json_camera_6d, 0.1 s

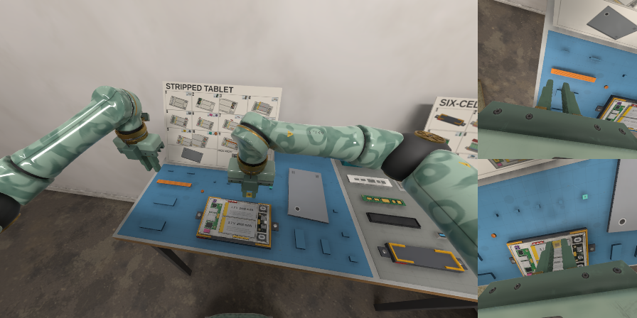R 30 99 464, 0 70 71, 99 8 -8, 16. L -276 26 512, 0 71 70, 99 10 -11, 18. Base. Head 0 45. Camera 1290, 0 -71 -71
{"right": {"position": [0.030, 0.099, 0.464], "rotation": [0.109, -0.708, 0.697, 0.994, 0.077, -0.077], "gripper": 0.016}, "left": {"position": [-0.276, 0.026, 0.512], "rotation": [0.145, -0.697, 0.703, 0.989, 0.099, -0.106], "gripper": 0.018}, "base": [0.000, 0.000, 0.000], "head": [-0.002, 0.785]}

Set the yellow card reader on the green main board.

{"right": {"position": [-0.018, 0.126, 0.447], "rotation": [0.119, -0.708, 0.696, 0.993, 0.087, -0.082], "gripper": 0.010}, "left": {"position": [-0.276, 0.026, 0.512], "rotation": [0.145, -0.699, 0.700, 0.989, 0.101, -0.104], "gripper": 0.018}, "base": [0.000, 0.000, 0.000], "head": [-0.004, 0.785]}
